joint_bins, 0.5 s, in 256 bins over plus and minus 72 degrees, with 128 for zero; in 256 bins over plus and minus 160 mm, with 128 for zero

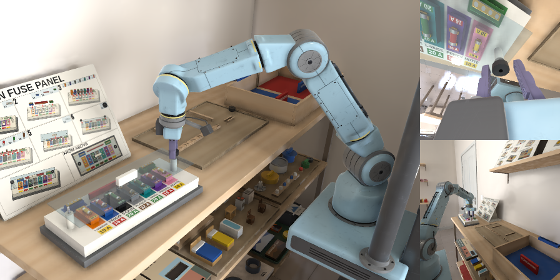R joints -50 33 -10 80 -16 80 -18, 469 390 114, -1 0 -100, 56 -83 0, 38. Torso joints 424. Base. Camera -170 1140 677, 50 -73 -47, -80 -59 5

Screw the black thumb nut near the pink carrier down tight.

133 126 136 130 123 127 101 134 128 128 128 128
